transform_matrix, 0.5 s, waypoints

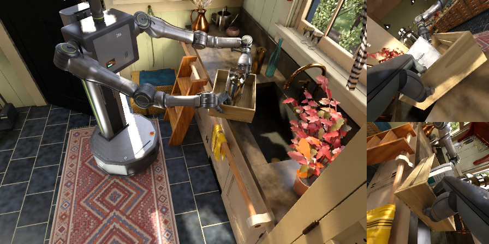R 778 195 865, 37 33 -87, -40 90 17, 5, tips 18 43 147, 25 65 149, 5 67 149, -15 69 144, -33 72 130. L 721 552 867, 27 -25 -93, -27 91 -32, 5, tips 19 -37 148, 28 -60 149, 5 -60 148, -14 -60 145, -32 -64 131. Camera 1153 -748 1798, -39 56 -73, 81 58 1
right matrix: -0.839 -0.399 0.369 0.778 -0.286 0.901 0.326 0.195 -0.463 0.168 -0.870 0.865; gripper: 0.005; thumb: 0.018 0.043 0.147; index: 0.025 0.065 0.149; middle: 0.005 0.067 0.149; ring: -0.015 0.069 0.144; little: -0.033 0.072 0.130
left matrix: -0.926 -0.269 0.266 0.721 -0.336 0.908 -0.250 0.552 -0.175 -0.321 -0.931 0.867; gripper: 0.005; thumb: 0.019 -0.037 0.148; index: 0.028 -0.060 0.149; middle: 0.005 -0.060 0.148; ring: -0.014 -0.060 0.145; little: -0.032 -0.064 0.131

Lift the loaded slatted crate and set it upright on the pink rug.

right matrix: -0.886 -0.303 0.350 0.785 -0.212 0.938 0.273 0.177 -0.411 0.168 -0.896 0.865; gripper: 0.000; thumb: 0.021 0.070 0.136; index: 0.024 0.049 0.142; middle: 0.005 0.057 0.145; ring: -0.015 0.067 0.143; little: -0.032 0.071 0.129
left matrix: -0.873 -0.422 0.243 0.712 -0.475 0.847 -0.236 0.573 -0.106 -0.322 -0.941 0.866; gripper: 0.000; thumb: 0.021 -0.066 0.136; index: 0.023 -0.048 0.143; middle: 0.006 -0.053 0.144; ring: -0.014 -0.056 0.143; little: -0.033 -0.061 0.130
